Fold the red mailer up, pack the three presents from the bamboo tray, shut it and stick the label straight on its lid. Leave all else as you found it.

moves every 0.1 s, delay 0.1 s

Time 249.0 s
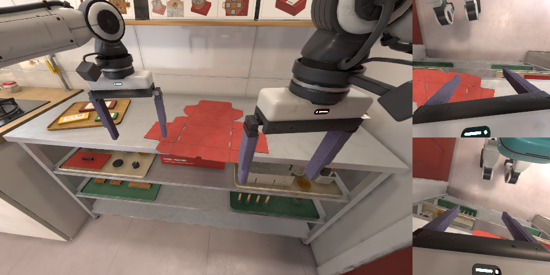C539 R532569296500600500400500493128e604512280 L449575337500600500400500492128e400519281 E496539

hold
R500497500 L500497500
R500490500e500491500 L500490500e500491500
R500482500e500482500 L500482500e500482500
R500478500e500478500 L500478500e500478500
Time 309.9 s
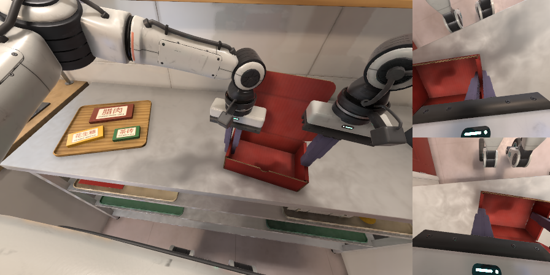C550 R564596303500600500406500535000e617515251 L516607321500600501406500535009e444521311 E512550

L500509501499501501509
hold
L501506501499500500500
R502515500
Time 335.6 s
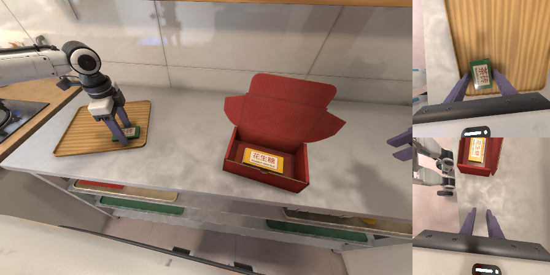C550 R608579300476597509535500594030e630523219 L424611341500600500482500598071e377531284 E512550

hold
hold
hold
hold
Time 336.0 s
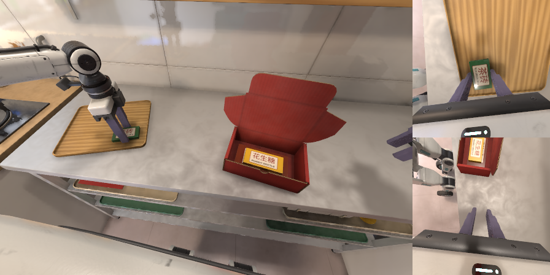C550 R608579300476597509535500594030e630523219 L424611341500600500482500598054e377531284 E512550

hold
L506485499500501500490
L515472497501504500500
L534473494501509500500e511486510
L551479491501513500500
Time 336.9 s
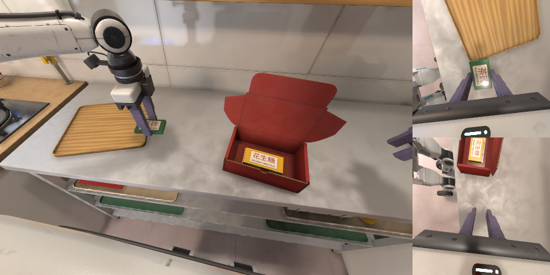C550 R608579300476597509535500594030e630523219 L455595335500600503509497600054e388523294 E512550

L559483489502515499500e540485520
L559484488502515499500e542488518
L559489486501511499500e546490517
L559495484500506499500e549493515
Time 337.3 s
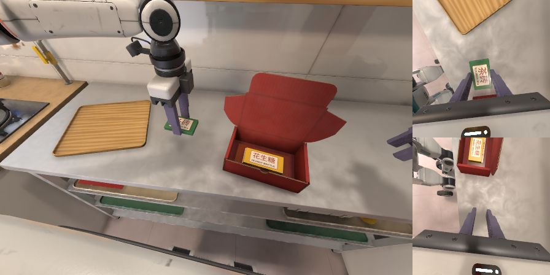C550 R608579300476597509535500594030e630523219 L482588330501600505531495595054e406517304 E512550

L559500482e552496512
L559502481e553497508
L559503481e554498504
L559504481e555500500
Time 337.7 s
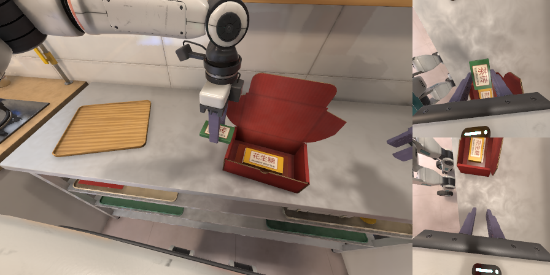C550 R608579300476597509535500594030e630523219 L508588321501600504534495594054e430514309 E512550

L558504480
L556504481
L546503485
L533502490
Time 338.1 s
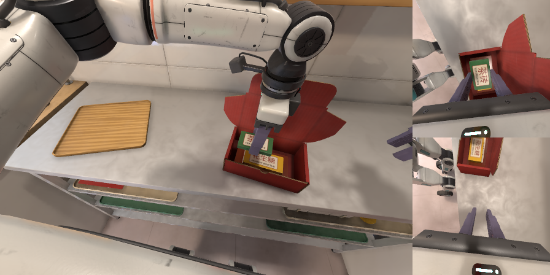C550 R608579300476597509535500594030e630523219 L533590312501600504534496594054e455516307 E512550

L518501495
L508500498
hold
hold
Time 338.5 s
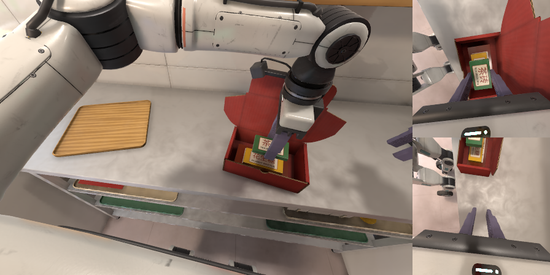C550 R608579300476597509535500594030e630523219 L541590310502600505534495594054e464517305 E512550

hold
L499518501e502505501
L499536501e503513503
L500535500
L500524501501500500511
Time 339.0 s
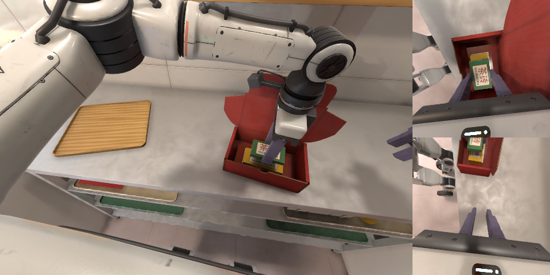C550 R608579300476597509535500594030e630523219 L540598310502600504534495594054e465520305 E512550

L500512500
L500503500500500500500
hold
hold
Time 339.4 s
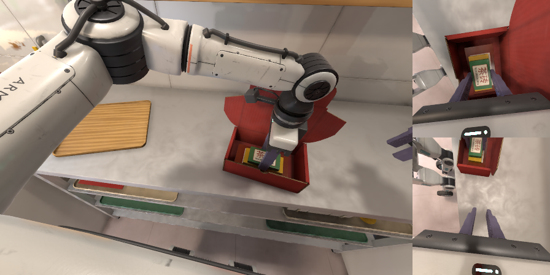C550 R608579300476597509535500594030e630523219 L540605311502600505534495594054e465524306 E512550

L500500500
hold
hold
R489500507498500496500 L492484502
R477500514497499492500 L482468505500500500465
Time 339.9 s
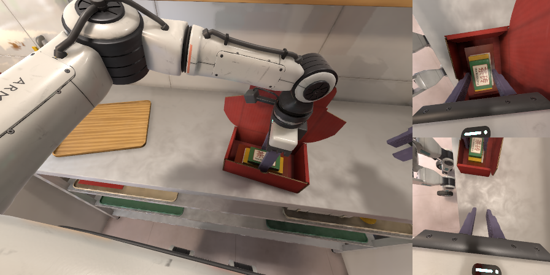C550 R608579300476597509535500594030e630523219 L540605311502600505534495594065e465524306 E512550

R468499520496499488500 L469463510e469478504
R464500522495500487500e479472544 L460466513e460479504
R468500520496500489500e477475541 L453475517500500500500e453485504
R476499516497499491500 L448484520e449491503
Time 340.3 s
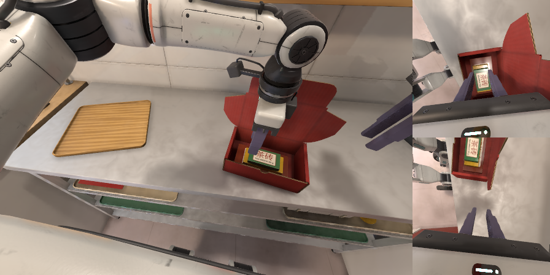C550 R595579308492600503534500594030e624514235 L528590315502600505534494594031e452515308 E512550

R488500508 L446487521
L449488523500500501500
R500500500 L467488534499500501500
L487489543497500502500
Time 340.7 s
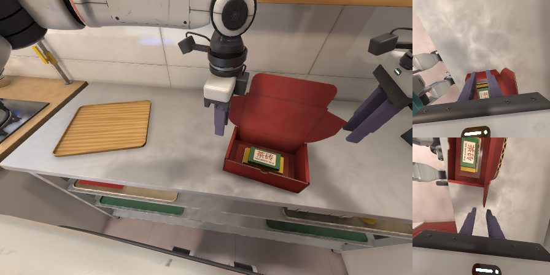C550 R589579312500600499534500594030e618509244 L505583324503600506534494594030e429513308 E512550

L503492539496500503500e523502503
L512495529497500502500e530501502
L511498517
L506500508500500501500
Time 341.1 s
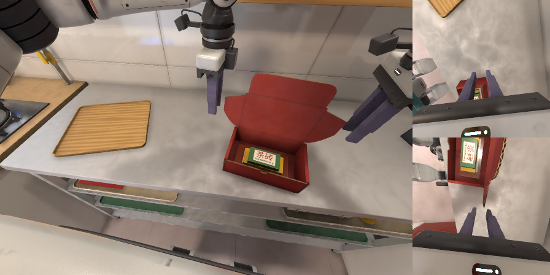C550 R588579312500600500534500594030e618509244 L504579340501600500534500594030e435514309 E512550

L502499503
L501500501
hold
hold
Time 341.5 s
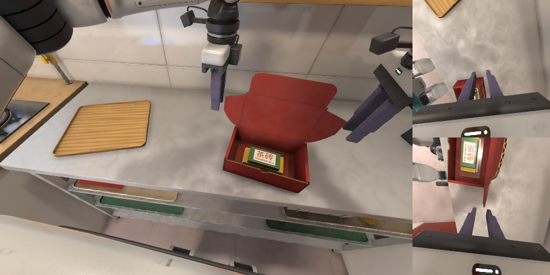C550 R588579312500600500534500594030e618509243 L505579343500600500534500594030e438515309 E512550

R489500504500501500500 L508500498
R479500508500501500496 L516500496500501500496
R476501509 L520500494
R479500507500500500470 L520500493500500500470
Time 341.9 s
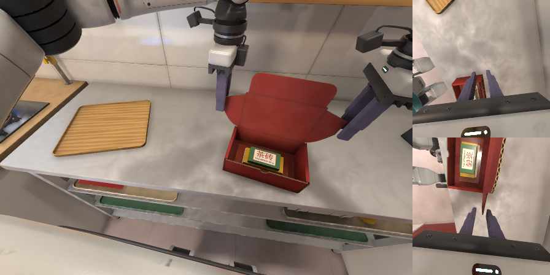C550 R583579315500600500534500594030e616508246 L510579341500600500535500594030e441515309 E512550

R487500504 L513500495
hold
L500500500500500499500
R498500500500501500500 L500500500500499499500
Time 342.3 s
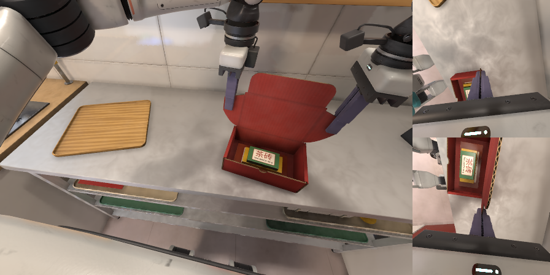C550 R578579316500600500535500594002e613507250 L514579340499600500535500594002e446515309 E512550

R498500498500508500500 L500500498500492499500
R497500495500515500500 L500500495500484499500e496495499
R495500493500523500500 L500500492500477499500e495494499
R493500492500530500500 L500500490499470499500e495493498
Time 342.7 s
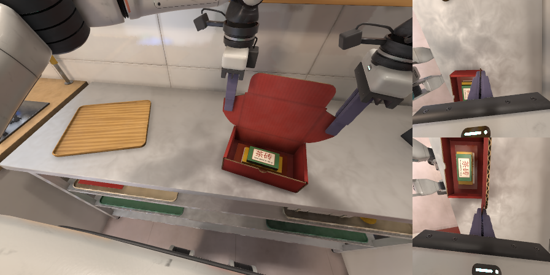C550 R577579315500600500550500587002e614507250 L513579338499600501518500598002e445514309 E512550

R491500492500535500500e497490496 L502500488499464499500
R489500492500539500500e496489497 L504500487499461499500
R487500494500541500500e494489499 L506500487500459499500
R487500495500541500500e492489501 L508500487499459499500
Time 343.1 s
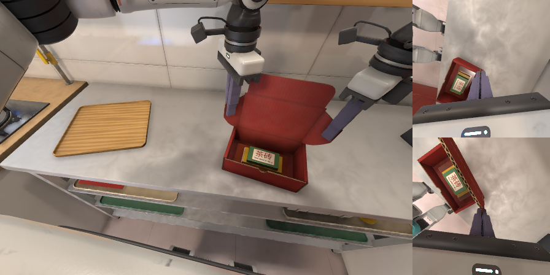C550 R574579311500600500588500547002e613503248 L514579333500600501464499593002e443511308 E512550

R486500497499541500500e493493503 L510500488499459500500
R486500499499540500500e495499506 L511500490499460500500
R487500501500537500500 L511500492500463500500
R489500502500532500500 L510500494500468500500
